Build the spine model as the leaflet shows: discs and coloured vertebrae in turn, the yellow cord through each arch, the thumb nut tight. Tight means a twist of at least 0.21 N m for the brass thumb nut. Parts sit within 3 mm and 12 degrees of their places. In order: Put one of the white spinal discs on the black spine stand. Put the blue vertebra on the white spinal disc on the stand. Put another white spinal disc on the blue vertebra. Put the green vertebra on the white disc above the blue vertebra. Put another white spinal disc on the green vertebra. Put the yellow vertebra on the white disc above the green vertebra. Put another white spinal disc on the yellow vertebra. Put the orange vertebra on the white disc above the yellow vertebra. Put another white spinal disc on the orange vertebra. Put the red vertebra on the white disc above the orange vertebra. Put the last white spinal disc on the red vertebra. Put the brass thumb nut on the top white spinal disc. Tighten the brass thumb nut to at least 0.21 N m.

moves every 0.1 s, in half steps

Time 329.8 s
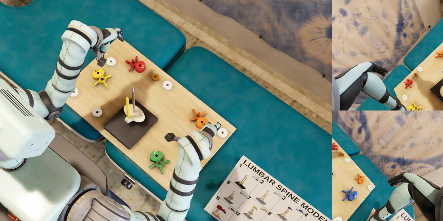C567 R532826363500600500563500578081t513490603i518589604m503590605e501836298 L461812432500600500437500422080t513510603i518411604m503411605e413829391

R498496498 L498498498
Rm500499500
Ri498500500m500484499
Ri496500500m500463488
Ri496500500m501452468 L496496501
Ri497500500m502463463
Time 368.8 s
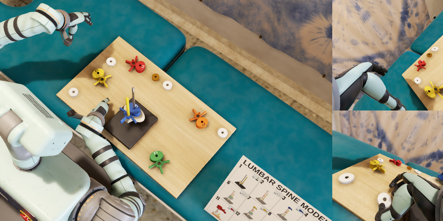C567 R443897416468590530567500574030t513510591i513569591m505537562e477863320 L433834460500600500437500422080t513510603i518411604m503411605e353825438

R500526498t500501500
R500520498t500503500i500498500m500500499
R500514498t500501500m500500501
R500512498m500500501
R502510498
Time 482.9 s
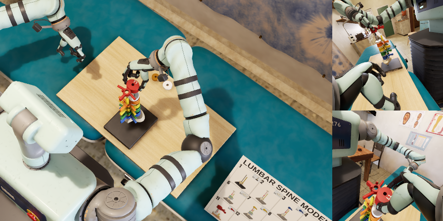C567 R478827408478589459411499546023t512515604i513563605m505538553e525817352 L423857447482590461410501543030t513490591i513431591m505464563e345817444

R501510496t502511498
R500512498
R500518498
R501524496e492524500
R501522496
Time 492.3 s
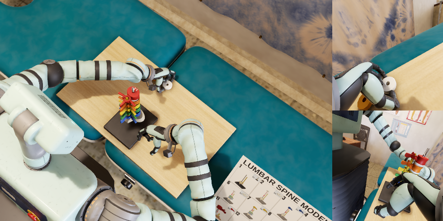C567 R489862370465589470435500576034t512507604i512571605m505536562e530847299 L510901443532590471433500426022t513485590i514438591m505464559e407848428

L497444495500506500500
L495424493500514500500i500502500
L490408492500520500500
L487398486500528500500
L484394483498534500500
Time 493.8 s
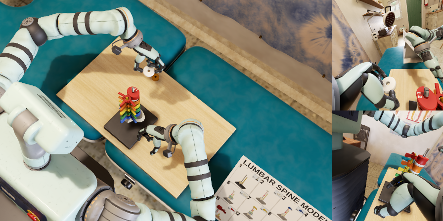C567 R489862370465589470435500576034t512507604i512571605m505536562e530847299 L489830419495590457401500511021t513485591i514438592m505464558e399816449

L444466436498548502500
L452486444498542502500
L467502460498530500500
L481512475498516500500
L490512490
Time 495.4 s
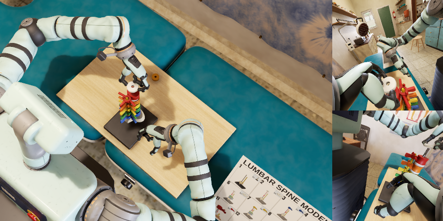C567 R489862370465589470435500576034t512507604i512571605m505536562e530847299 L478831407481590461410500543021t514485591i514438591m505464558e398817448

L498504498
L498506498
L498508498
L498510498
L498512498
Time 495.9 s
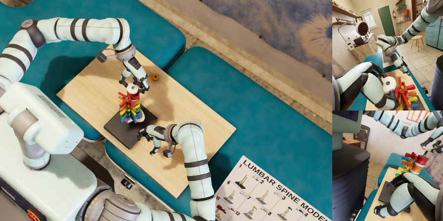C567 R489862370465589470435500576034t512507604i512571605m505536562e530847299 L478834407481590461410500543021t514484591i514438591m505464558e398819448

L498514498
L498514498
L498512500
L498508500
L498506498
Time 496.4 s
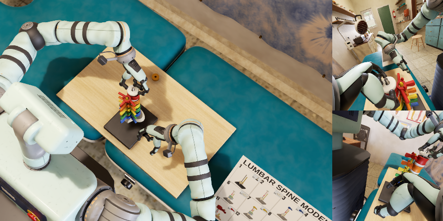C567 R489862370465589470435500576034t512507604i512571605m505536562e530847299 L478838407481590461410500543021t514484591i514438591m505464558e397821447

L498506498
hold
hold
hold
Lt500499500i500502500
Lt501500500i500501500
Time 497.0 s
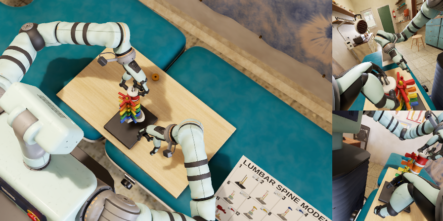C567 R489862370465589470435500576034t512507604i512571605m505536562e530847299 L478839407481590461410500543021t514484591i514438591m505464558e397822447

Lt500501500i500499500
Lt500502500i500498500
Lt499503500i500497500
Lt499503500i500497500
Li499497500m500500501
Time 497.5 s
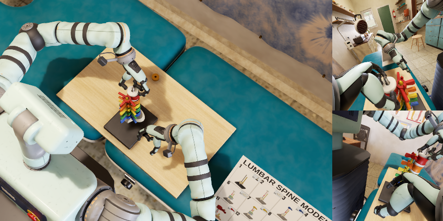C567 R489862370465589470435500576034t512507604i512571605m505536562e530847299 L478839407481590461410500543026t514488591i513434591m505464558e397822447

Lm500500502
L500494502t499502500i499497500m500500503
L504488511t499502500m500500503
L511480524i500498500
L518474537
L518472541
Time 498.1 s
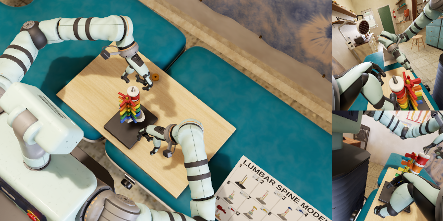C567 R489862370465589470435500576034t512507604i512571605m505536562e530847299 L481836412481590461410500543030t513490591i513431591m505464562e399819448

L515474536m500500501
L509482525
L502490510
hold
hold
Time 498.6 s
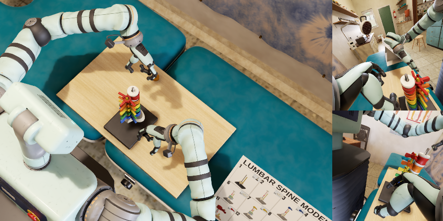C567 R489862370465589470435500576034t512507604i512571605m505536562e530847299 L483832418481590461410500543030t513490591i513431591m505464563e402816448

hold
L498498500t500501501i500499502
Lt501503506i501495508m499499510
Lt503510511i502487512m499492526
Lt499516511i504483510m499468539
Lt500516507i506487505m501449532
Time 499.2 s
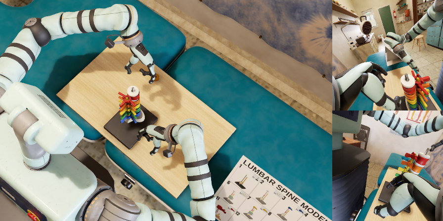C567 R489862370465589470435500576034t512507604i512571605m505536562e530847299 L483832418481590461410500543049t514499601i515418603m504457588e402816448

Lm501459517
Lt500504500i503498500m501472503
Lt499502500
Lm500494500
hold
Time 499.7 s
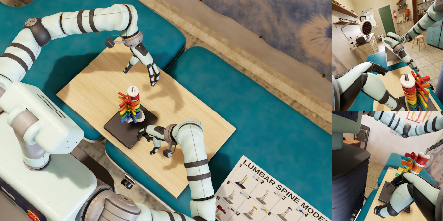C567 R489862370465589470435500576034t512507604i512571605m505536562e530847299 L483832418481590461410500543080t513511603i520411604m505411605e402816448

hold
R498512500 L501506504502496500500t500493501i500509501m500507500
R498528500 L503516514506494499500t500488501i500515501m500512500
R498544498e475532495 L507534525509490496500t500487501i500514501m500512500
R500556498 L513550536513484493500i501512500m500512500
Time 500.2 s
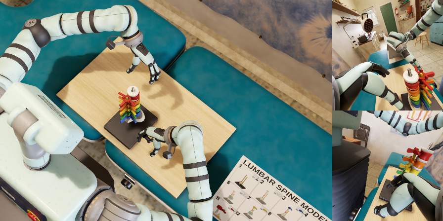C567 R489868370464588470435500576034t512507604i513571605m505536562e527850298 L485837421484592463408500539067t513502605i519424605m505420605e401818447

R498550500 L517564544517480493500t500493499i501505500m500512500
R498534500 L518576549521478494500t500496498i500505500m500505500
R498516498 L518582549521476494500t500493499i500503500m500505500
R498504498 L520582549521476494500t500495500
R498498498 L520584547522478496500
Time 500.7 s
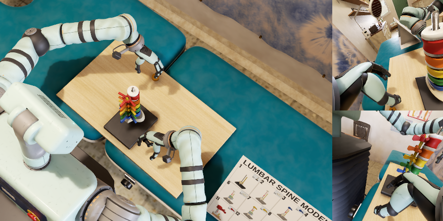C567 R489877370465588470435500576034t512507604i513571605m505536562e523855297 L491858435495597478402500519047t513491604i520431605m505431605e399828445

L519586545522480496500t501486499i499508499m500508499
L517586545522480498500t500497500i500502500m500502500
L517584542520480498500t500501500i500499500m500499500
L515576536518482498500
L512564530516484499500m500498500
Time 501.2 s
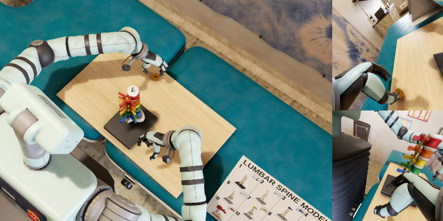C567 R489877370465589470435500576034t512507604i513571605m505536562e523855296 L496882448499600494400499501042t513487604i520433605m505433605e401837439

L508544521512490498500
L504526511508494498500
L501512504504496499500
hold
hold
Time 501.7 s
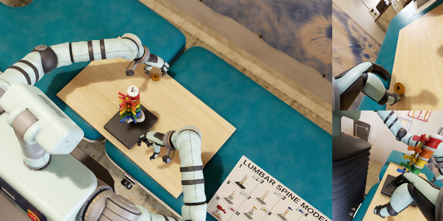C567 R489877370465589470435500576034t512507604i513571605m505536562e523855296 L498889451500600500400500495044t513489604i520432605m505432605e403840437

hold
L498496500
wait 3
L498510498
L497524496
L497528496
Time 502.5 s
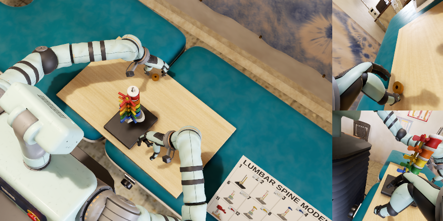C567 R489877370465589470435500576034t512507604i513571605m505536562e523855297 L498892452500600500400500495044t513489604i520432605m505432605e403841436

L500526498t500497500i500503500m500503500
L498520498t500496500i500501500m500501500
L498514498t500492500i500503500m500503500
L498508498t500499500i500501500m500501500
L498502498t500496500i500503500m500503500
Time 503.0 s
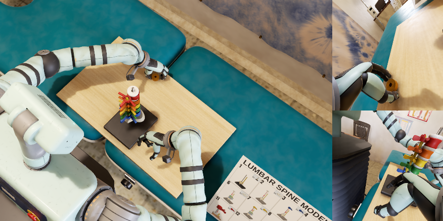C567 R489877370465589470435500576034t512507604i513571605m505536562e523855296 L498898451500600500400500495036t513484604i520435605m505435605e404843434

Lt500501500i500502500m500501500
Lt500501500m500501500
Lt500498500i500502500m500502500
Lt500496500i500505500m500505500
hold
Lt500496500i500505500m500505500
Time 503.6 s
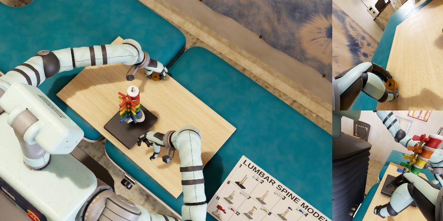C567 R489877370465589470435500576034t512507604i513571605m505536562e523855296 L498898451500600500400500495028t513481605i520441605m505440605e404843434

Lt500496500i500505500m500505500
Lt500501500i500505500m500505500
Lt500499500i500501500m500501500
Lt500494498i499502499m500501499
Lt501488498i499503499m500502499
hold
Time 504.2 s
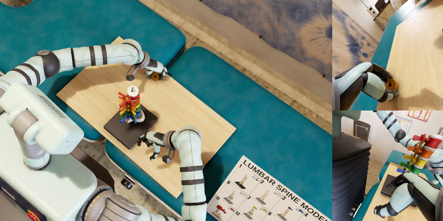C567 R489877370465589470435500576034t512507604i513571605m505536562e523855296 L498898451500600500400500495024t513480604i520442605m505443605e404843434

Lt501490498i500505499m500504499
hold
hold
L498494498
L498488498
L498474498
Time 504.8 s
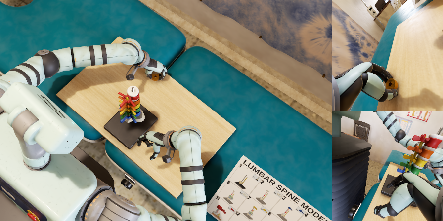C567 R489877370465589470435500576034t512507604i513571605m505536562e523855297 L498898452500600500400500495023t513479604i520442605m505443605e404843434

L500464498
L500464498
L498468498
L498480498
hold
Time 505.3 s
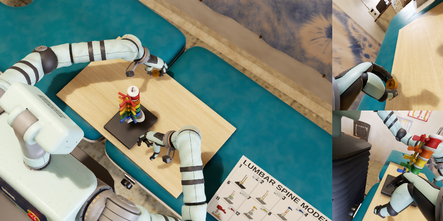C567 R489877370465589470435500576034t512507604i513571605m505536562e523855296 L498890451500600500400500495023t513479604i520442605m505443605e403840436

hold
L498494498
R498486498502500500500e520466498 L498482500e505494493
R498468498e538424494 L498466500e507476484
R500454498e536404497 L498452498e509458482
R500446498e529404500 L497444496502500500500e507452482
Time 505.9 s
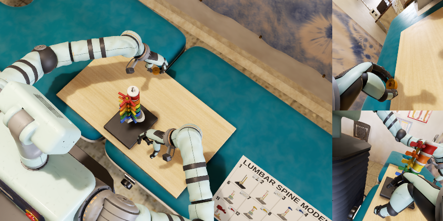C567 R489871370465589470434499576034t512507604i513571605m505536562e529841295 L498884452500600500400500495023t513479604i520442605m505443605e403835434

R498448498e521414502 L497448496e507454482
R498456500e511428502 L498456498e509456482
R500460500e505436503 L498462500e509458482
R498462500e505440503 L498464498e510460480
R498468498e501442504 L498468498e512462477
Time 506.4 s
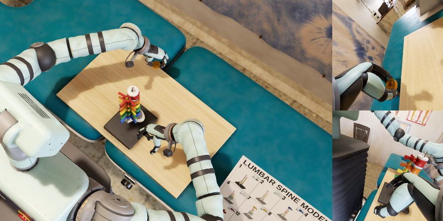C567 R489859370465589470435499576034t512507604i513571605m505536562e533820295 L498872452500600501400500495023t513479604i520442605m505443605e405823430

R498480498e499456504 L498482498e514470477
R498492498500500500500e501478504 Le509488486
hold
L498498500500500500500
hold
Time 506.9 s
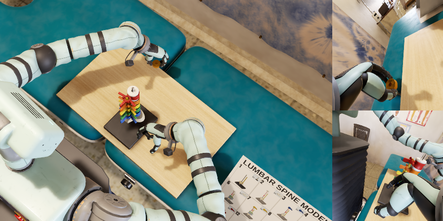C567 R489857370464589470435499576034t512507604i513571605m505536562e533814296 L498871451500600500400500495023t513479604i520442605m505443605e406820427

hold
R498496498 L495480493500496500500
L494464489500490500500
L492442479500482498500
L490422469498474498500
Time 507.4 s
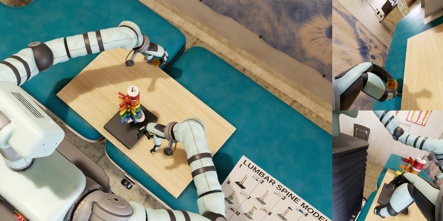C567 R489857370464589470435499576034t512507604i513571605m505536562e533814296 L497864449500600500401500487023t513479604i520442605m505443605e403820429

L484410460498470500500
L478404453500466500500
L473404446500464500500
L470408441498462500500
L467414435498460500500
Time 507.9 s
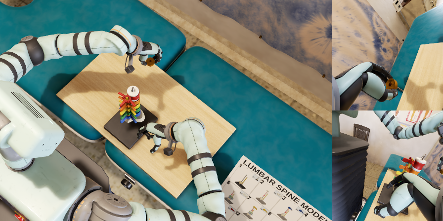C567 R489857370464589470435499576034t512507604i513571605m505536562e533814296 L491839436501600500410501456023t513479604i521442605m505443605e399818432

L465422429498458502500
L462432420498456502500
L460444414498456502500
L463460420500460502500e541444510
L469476429500466502500e535404530
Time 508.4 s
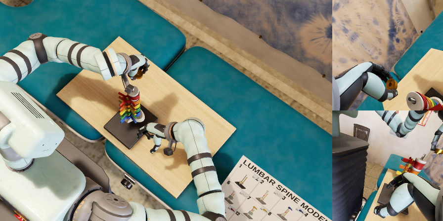C567 R489857370464589470435499576034t512507604i513571605m505536562e533814296 L481823415502600500435501424023t513479604i521442605m505443605e407810433

L478496451498476502500e525416524
L485508475499484504500t502491498i499506498m500505498e515450511
L492508489e507476505
L495506495e500490502
Le498498502
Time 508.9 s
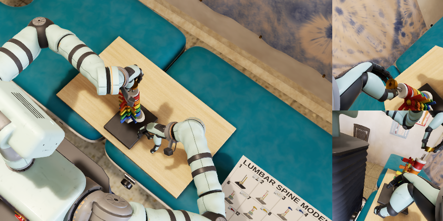C567 R489857370465589470435499576034t512507604i513571605m505536562e533814296 L478825408500600500445500416023t514479604i520443605m505443605e410797436

hold
hold
hold
hold
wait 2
L496500499e498500500
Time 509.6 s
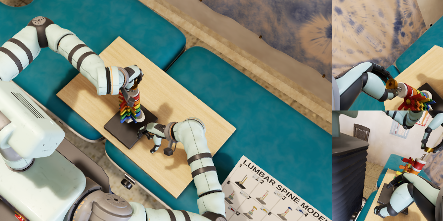C567 R489857370465589470435499576034t512507604i513571605m505536562e533815296 L478825408500600500445500417023t514479604i520443605m505443605e410797437

L496504499e495498503
L496504501500504498500e493498504
L496504501500508498500e491504504
L496502499500516500500
L498500498500524500500
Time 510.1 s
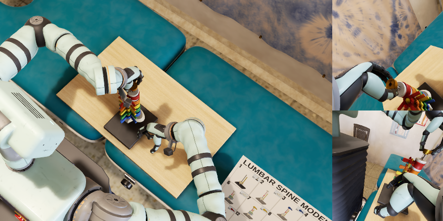C567 R489857370465589470435499576034t512507604i513571605m505536562e533815296 L478827408500600500437500422023t514479604i520443605m505443605e408798437

L498500500500526500500
L498500498500526500500t500491498i499505499m500504499
L498502498500522498500
L496502501500516498500
L496500501500510500500
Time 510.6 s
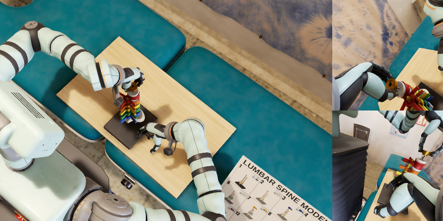C567 R489857370465589470435499576034t512507604i513571605m505536562e533814296 L478828408500600500423500436023t514479604i520442605m506443605e403805437

hold
hold
hold
L498502498
L498506498
L498508498
